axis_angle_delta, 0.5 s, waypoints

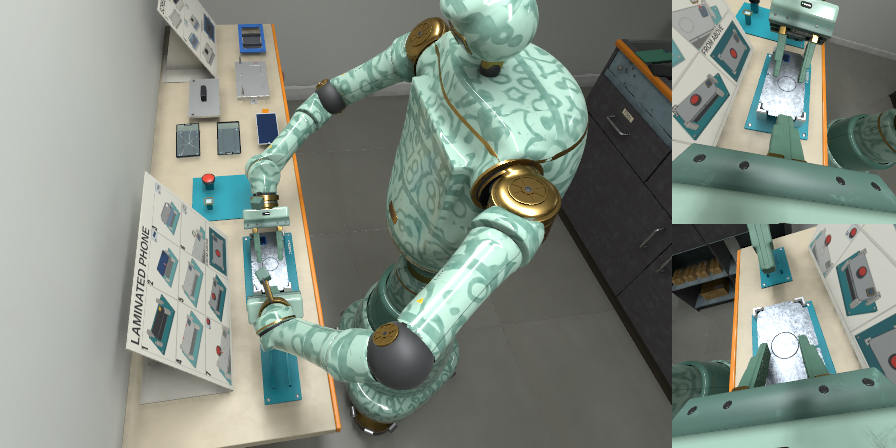R 439 -4 61, 0 77 -64, 100 0 0, 40. L 439 119 97, -1 -76 -64, -100 1 0, 0. Base. Camera 456 679 1035, -16 -61 -78, -98 17 7

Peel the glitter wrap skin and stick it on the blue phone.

right position: 0.0 -0.1 0.4; rotation: -0.99 0.14 0.01 0.2
left position: 0.0 -5.9 -1.9; rotation: 0.21 -0.19 0.96 0.1
base: 0.0 0.0 0.0
